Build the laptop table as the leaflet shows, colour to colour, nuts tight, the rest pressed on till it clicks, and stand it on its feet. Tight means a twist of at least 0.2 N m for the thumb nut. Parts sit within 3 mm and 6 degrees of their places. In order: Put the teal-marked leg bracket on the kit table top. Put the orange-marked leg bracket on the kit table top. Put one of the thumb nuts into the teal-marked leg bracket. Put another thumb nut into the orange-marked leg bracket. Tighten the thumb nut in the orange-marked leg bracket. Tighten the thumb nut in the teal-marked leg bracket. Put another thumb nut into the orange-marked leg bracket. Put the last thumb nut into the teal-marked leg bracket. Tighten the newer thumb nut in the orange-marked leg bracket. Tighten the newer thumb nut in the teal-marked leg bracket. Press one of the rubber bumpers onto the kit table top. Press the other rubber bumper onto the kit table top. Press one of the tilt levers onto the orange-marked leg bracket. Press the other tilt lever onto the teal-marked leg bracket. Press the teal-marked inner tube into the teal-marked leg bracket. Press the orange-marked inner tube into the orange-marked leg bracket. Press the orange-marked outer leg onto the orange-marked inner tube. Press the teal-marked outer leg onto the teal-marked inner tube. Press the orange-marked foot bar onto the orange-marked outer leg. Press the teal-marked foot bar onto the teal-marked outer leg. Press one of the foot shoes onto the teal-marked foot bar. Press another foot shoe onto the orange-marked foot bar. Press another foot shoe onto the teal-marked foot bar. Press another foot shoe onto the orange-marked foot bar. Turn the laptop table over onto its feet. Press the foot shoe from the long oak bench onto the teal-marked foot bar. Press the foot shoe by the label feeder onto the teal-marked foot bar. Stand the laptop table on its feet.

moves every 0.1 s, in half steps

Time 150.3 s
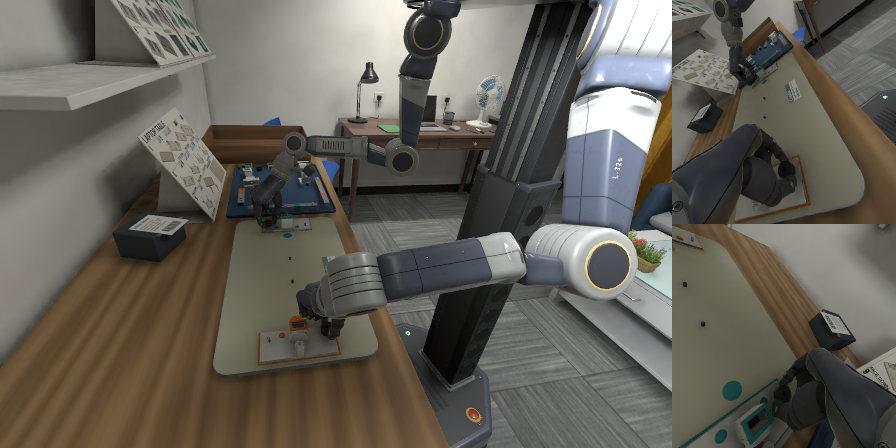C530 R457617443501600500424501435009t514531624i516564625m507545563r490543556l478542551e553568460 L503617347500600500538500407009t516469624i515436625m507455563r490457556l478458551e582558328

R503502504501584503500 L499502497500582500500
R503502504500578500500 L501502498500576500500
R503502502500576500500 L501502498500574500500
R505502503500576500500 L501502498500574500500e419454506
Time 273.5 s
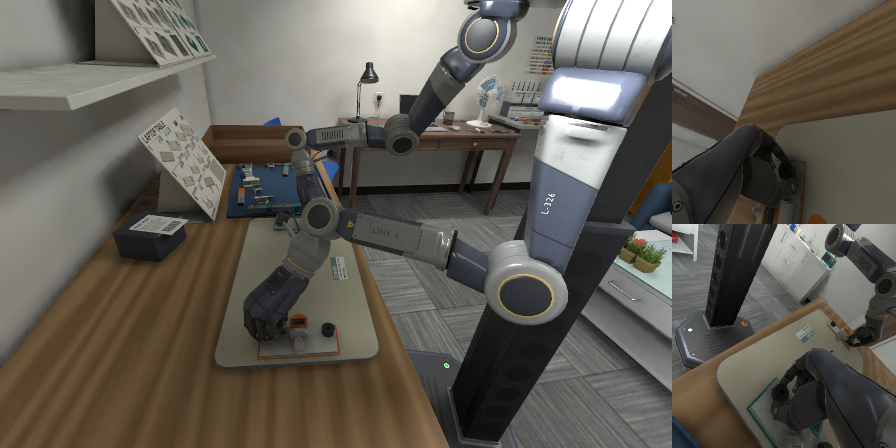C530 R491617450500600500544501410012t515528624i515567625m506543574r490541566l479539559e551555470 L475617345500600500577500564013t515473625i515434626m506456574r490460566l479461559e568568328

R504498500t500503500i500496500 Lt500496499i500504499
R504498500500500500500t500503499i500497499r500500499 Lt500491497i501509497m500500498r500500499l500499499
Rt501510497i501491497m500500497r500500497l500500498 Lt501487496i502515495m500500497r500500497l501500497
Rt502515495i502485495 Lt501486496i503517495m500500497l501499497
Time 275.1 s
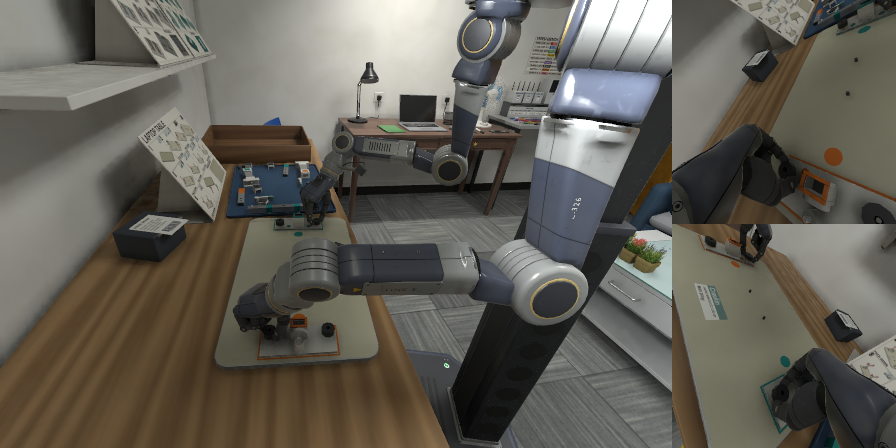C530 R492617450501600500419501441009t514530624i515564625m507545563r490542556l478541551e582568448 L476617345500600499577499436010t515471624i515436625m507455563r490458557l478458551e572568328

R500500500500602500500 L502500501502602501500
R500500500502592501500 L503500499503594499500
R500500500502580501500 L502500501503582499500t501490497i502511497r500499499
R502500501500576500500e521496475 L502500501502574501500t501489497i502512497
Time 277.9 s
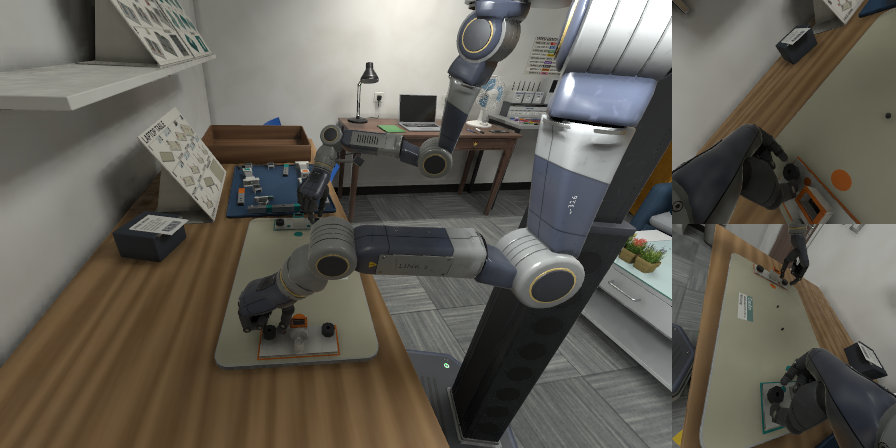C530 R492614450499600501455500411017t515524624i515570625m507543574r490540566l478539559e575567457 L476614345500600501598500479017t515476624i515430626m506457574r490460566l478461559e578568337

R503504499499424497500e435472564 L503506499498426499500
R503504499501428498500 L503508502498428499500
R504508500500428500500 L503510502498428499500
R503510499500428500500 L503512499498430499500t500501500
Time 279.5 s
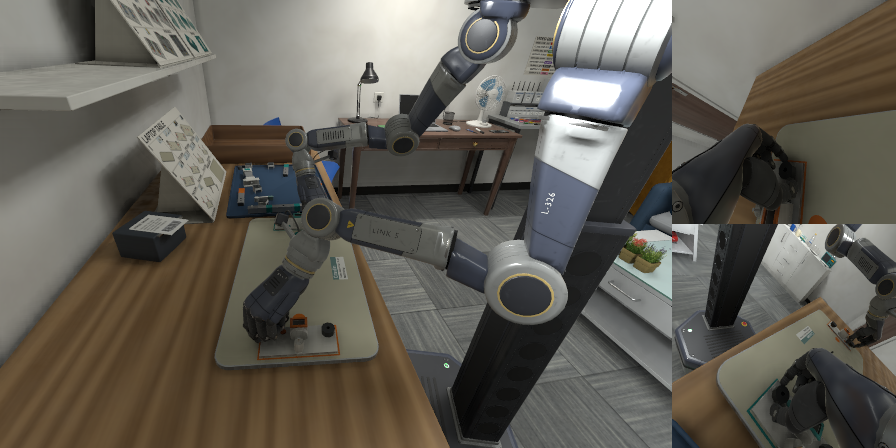C530 R492617450500600500544500410015t515526624i515568625m507543574r490540566l478539559e551555470 L475617345500600500576500564015t515474624i515433626m506457574r490460566l478461559e568568328

Rt500504500i500496500 L501500498
Rt500501500i500496500 Lt501500500i500503499
Ri500501500 Lt501494499i501508498m500500499r500500499l500500499
Rt500505499i500496499 Lt501488497i502514496m500500497r500500497l501500497
Rt501512497i501490497m500500497r500500497l501500497 Lt502483495i503517494
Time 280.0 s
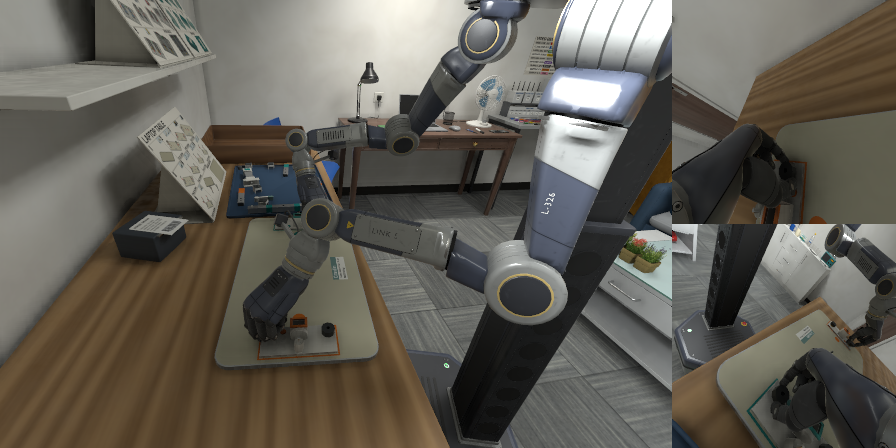C530 R492617450500600500544500410012t515528624i515566625m507544574r490540566l478539559e552556470 L475618345500600500576500564010t515472624i515437625m506457573r490460564l479461558e568568328

Rt501514496i502487496 Lm500500497r500500497l501499497
R503500499500504500500m500500497r500500497 L503498499500506500500t501485496i502515495m500500497r500500497
R501498498500530500500t501514496i502488497m500500497r500500497l501501498 L504500500501532498500t502486496m500500497l500500498
R503498499500558500500m500500497l501501498 L503500502501558498500t501486496i502514496m500500497r500500497l500500498
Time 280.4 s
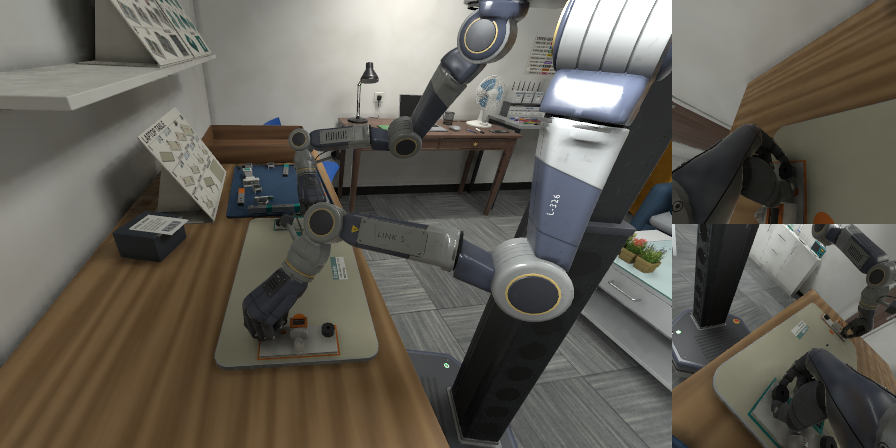C530 R492617450500600500534500406009t515529624i516564624m507544570r490540562l479540556e554557470 L475618345501600500583499556010t515472624i515438625m506456569r490460561l479460555e571568330

R504498497500570500500t501514496i501487496m500500497r500500497l500500498 L503498502500570500500t501488497i502512497m500500497l500500498
R503498499500572500500t502515496m500500497r500500497l500500498 L503500502501572503500t500489497m500500497r500499497l500499498
R501500498502572501500t504516496i502486496m500500497l500500498 L503500499501572503500t500491498i502511497m500500497l500499498
R501500498502572501500m500500497r500501497l500501498 L503500499502572501500t499493498i501509497m500500497
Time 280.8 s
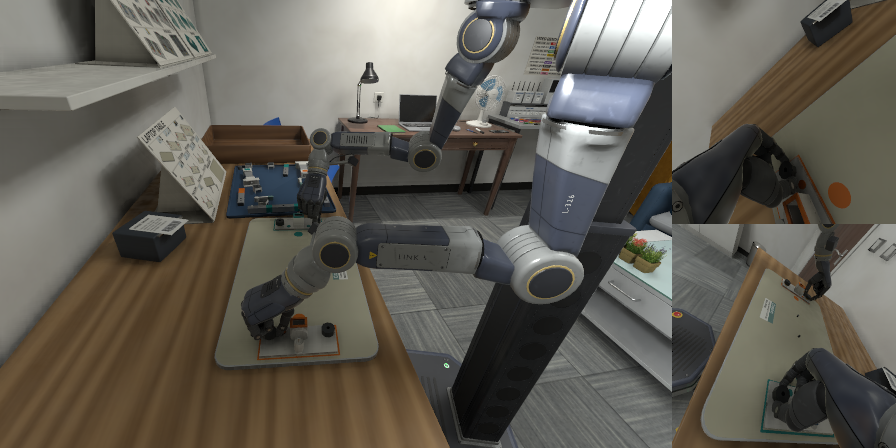C530 R492617450500600501480501402009t514530624i515564625m507544566r490540559l479540553e568564463 L475618345500600500600500505010t516471624i515437626m506456565r490459558l479459552e579568339

R501498498500578500500t504516495m500500497 L501500498500578500500t499495499i501508498m500499498r499499499l500499499
R501500498500586500500 L501500498500588500500t499496499i501506498m500499500r499498500l500500501
R501500498502590501500m500501499r500501499l500501499 L503500499502594501500t499495499m500500502r500499501e447492414
R501500498502596501500 L504500497502598501500
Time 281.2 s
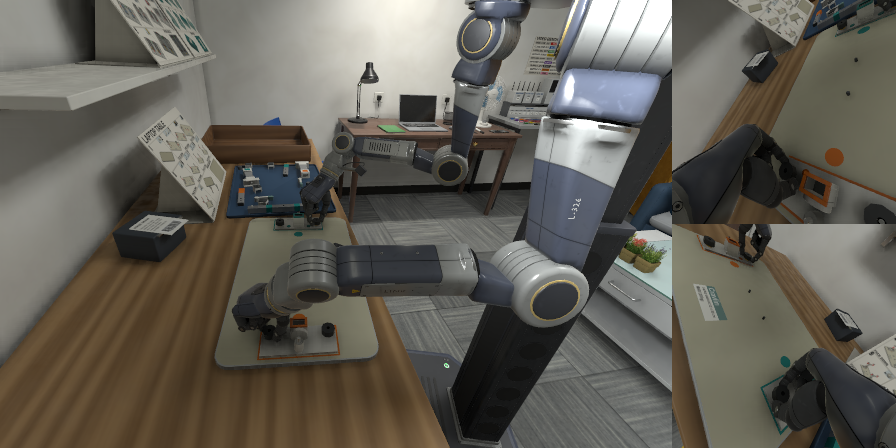C530 R492617450501600500425501434009t514530624i516564625m507544563r490541557l478541552e583568448 L475618345500600500582500443011t515473624i515437625m506456564r490458557l478459552e572568327

R503500499502602501500 L504500497501602498500t499491498i501509498m500500501
R503500499502592501500t503515496r499501499 L501500498501594498500t500489497i502513496m500499499r500500499l500500499
R501500498502580501500e533494461 L502500497500582500500m500499498r499499498
R502500497500574500500 L502498497500576500500t499491498i502512497l500499499
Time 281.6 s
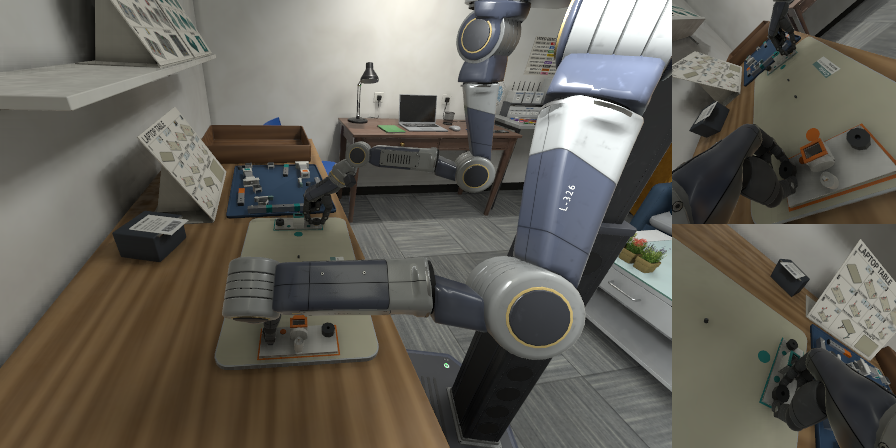C530 R492617450500600500400500507009t514530624i516564625m507545563r490542556l478542551e594568436 L475618345500600500519500402010t516471624i515437625m506455564r490457557l478459552e554560309

R503500499500574500500 L501498498500572500500
R502500497501572498500t504513496i502487496r500501500 L501500498500568500500t498492498m500500499
R502500497503562499500t502509498i501492498 L502498497500558500500t499494499i501508498
R503500499502536501500t500502500i500498500r500500499 L502498497498534499500t500498500i500502500m500500501
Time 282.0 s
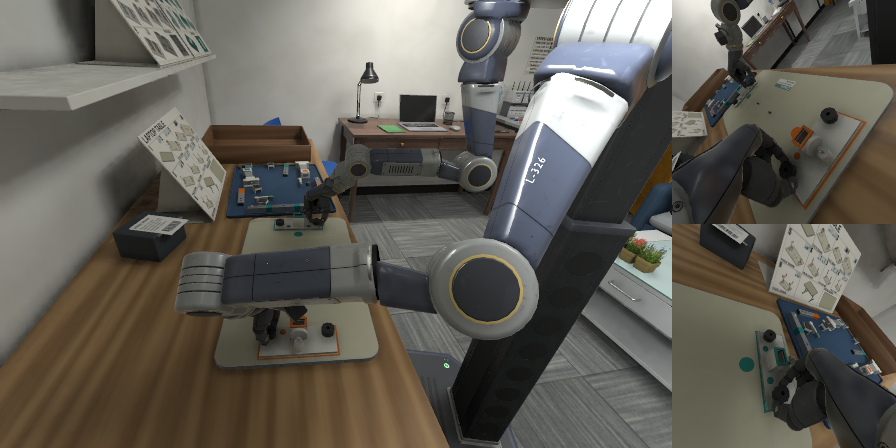C530 R492617450500600500415500553010t514530624i516565625m507545563r490543556l478542551e594568436 L475618345499600501473501404011t516471624i515436626m507455563r489457556l478458551e539552307

Rt500499500i500501500r500499500 Lt500501500i500499500m500500501
Rt501498500i500502500 Lt500502500i500498500
Rt501497500i500503500 Lt500504499i500497499
Rt500497500i500503500 Lt500504500i500497500
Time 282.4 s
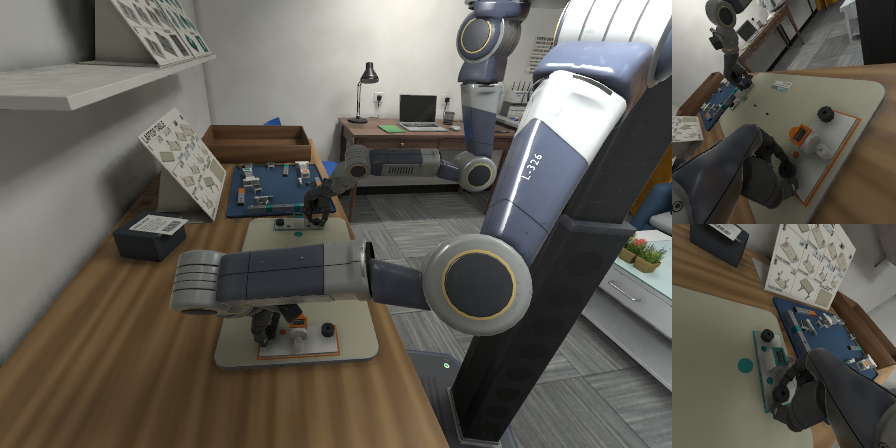C530 R492617449500600500416500555014t514527624i516568626m507545563r490542556l478542551e594568437 L475618345500600500471500404015t516474624i515433626m507455564r489457556l478458551e537551307

Lt500502500i500497500
Rt500498500m500499504r500498502l500499501 Li500497500m500500501r500501501l500501501
Rm500500506r500499506l501498505 Lt499500500i500499499m500501505r500500503l501502503
Rm499500506r500499505l500499504 Lm500502507r500502506l501502505
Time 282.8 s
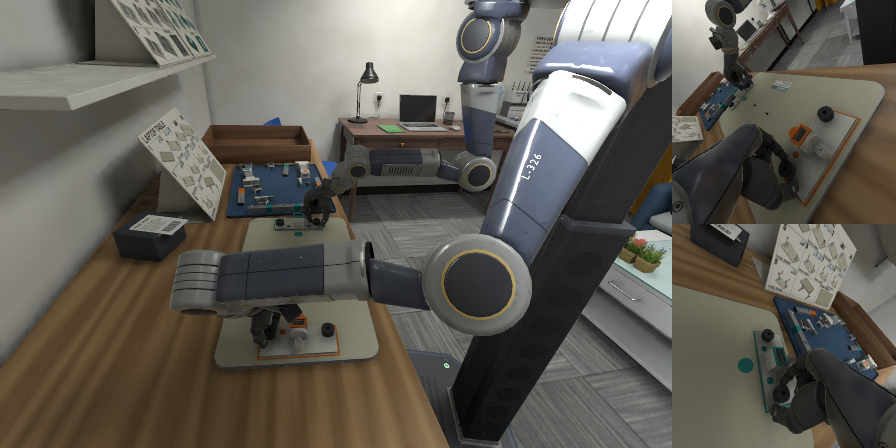C530 R492618449500600500416500554017t514525624i516569626m507544568r490541560l478540554e594568437 L475618344500600500471500404018t516475624i515430625m507456567r490458559l478460554e537551307

R502498501500490500500t501499500m499500506l500499503 L502498501500492500500t499501500m500501507r500501503l500500504
R503494499498462499500m500500502r500500502l500500502 L502494501500468500500m500500505r500500502l500500503
R503490499498438499500i499500500m500500502r500500502 L502490501500448500500m500500502r500500502e552524492
R503488502500428500500m500500502r500500502l501500502 L503488502500440500500m500500502l501500502
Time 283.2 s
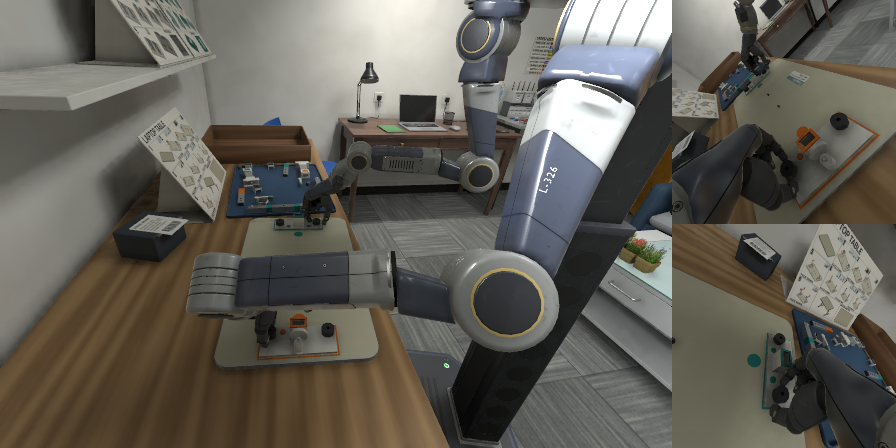C530 R492617449501600499405501531017t515524624i515569625m506544571r490540563l478540557e595567435 L475617344500600500493500400018t515476624i515430625m507457573r490459562l478460557e544554306

R501488503502422501500r500500502 L503488502500438500500r500500502
R501490503501420503500m500500502r500500502l500500502 L501490503500436500500r500500502l501500501
R501492503500416500500r500500502 L501492503500432500500l500501501
R502496501498402499500l500500501 L502494501500420500500
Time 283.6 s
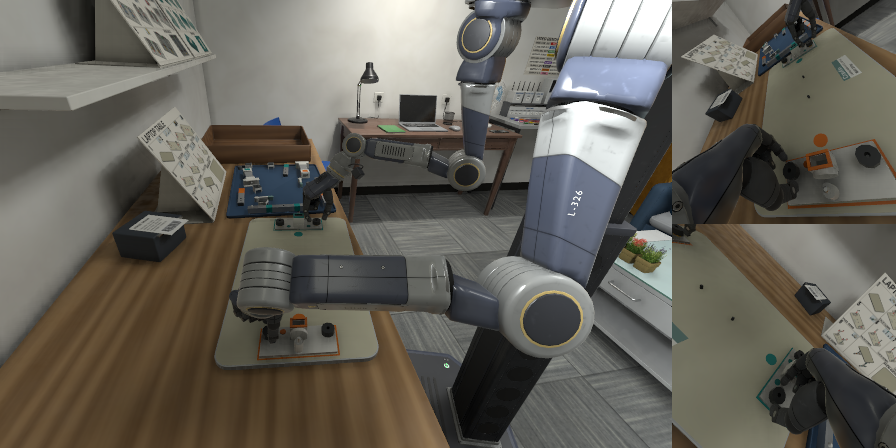C530 R492614449501600501405501470017t515524624i515570626m506544574r490540565l478540559e590568440 L475615345501600500542500409018t515476624i515430625m507457574r490459565l478460559e559562312

R502498501498388499500 L502496501499410502500r500501501
R502498501500384500500 L501498503499406502500l501500500
R502500501498386499500e412476602 L501500503498408499500r500501501
R503500502498392499500 L502500501498412499500
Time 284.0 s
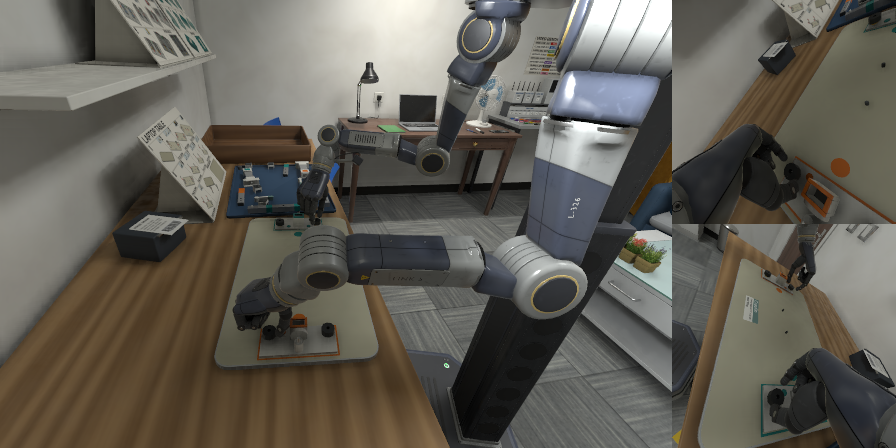C530 R492614449499600501471501404017t515524624i515570626m506544574r490540566l478540559e573566459 L475614345501600501594500467018t515476624i515430625m507457574r490460566l479461559e575568331

R504500505501398498500 L502500501498418499500
R503502499501402498500 L503502499498422499500
R503504499499408497500 L504506500498426499500
R503506499498412499500 L503510502500428500500
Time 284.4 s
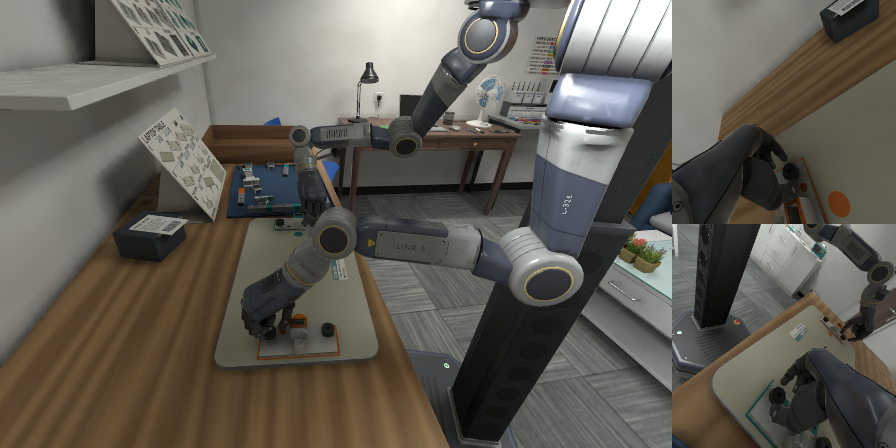C530 R492615449500600500543500410017t515524624i515570626m506544574r490540566l478540559e554557470 L476615345501600501597499526018t515476624i515430625m507457574r490460566l479461559e579568338

R502510501500412500500 L503514499498428499500
R502512501500414500500t500501500i500498500 L503514499498428499500t500499500
R503506499500440500500t500505500i500494500 L501508498499448502500t500496500i500504500
R503502499500476500500 Lt500496500
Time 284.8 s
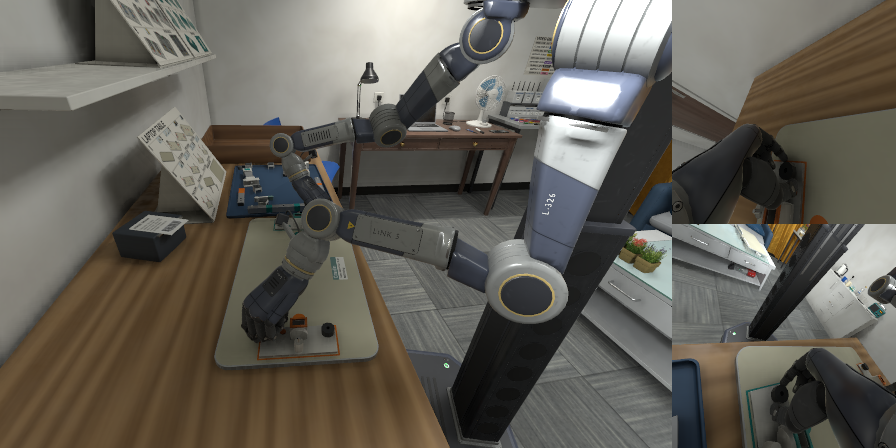C530 R492617449500600500583500444013t515527624i515566626m506544574r490540566l478540559e541549469 L475618345500600500577500564015t515474624i515432625m507457574r490460566l479461559e569568329

Rt500504500 L503498499500496500500t500496500
Rt500503499i500496499 Lt500501500i500504500
Rt501509498i502490497m500500498r500500498l501500499 Lt500498500i500502500
Rt502515496i503484495m500500497r500500497l501500497 Lt501492498i501507498m500500498r500499498l500500499
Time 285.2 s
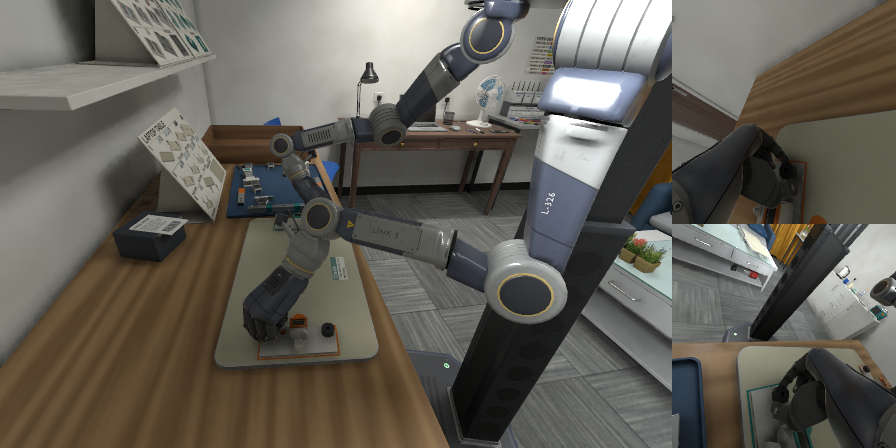C530 R492617449500600500583500444010t515529624i515563625m506544573r490540565l479540558e540549469 L475617345500600500577500564012t515473624i515435625m507457574r490460566l479461559e568568328

Rt502516495m500500497 Lt501485496i502512496m500500497r500500497l500500497
Rt502517495i502484495m500500497r500500497l501500498 Lt501484495i502513495m500500497r500500497
R502498501502520501500t502516495i502485495m500500497r500500497l501500498 L503500499500522500500t502483495i502514496m500500497r500500497l501499497
R503498499502546501500t502515496m500500497l500500498 L503502499500552500500m500500497r500500497
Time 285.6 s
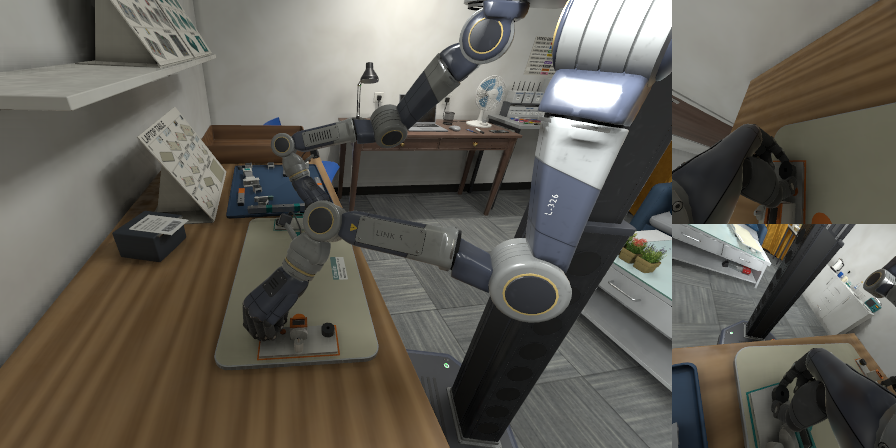C530 R492617449500600501576500435009t515529624i516563625m507544569r490540561l479540555e541550469 L475618345501600500584499554009t516471624i516437624m507457570r490460562l479460556e571568330

R503500499499560502500t502514496i502486495m500500497r500500497l500500498 L503500502500568500500m500500497r500500497l501499498
R503500499499564502500t502513496i501487496m500500497l500500498e547524510 L502500501502572501500t500484496m500500497r500500497l500500498
R501500498500566500500t503512497i502488497m500500497r500501497l500501498 L502502501502572501500
R500500500500564500500i502489497m500500497l500501498 L500500500499574502500m500500497r500499497l500500498
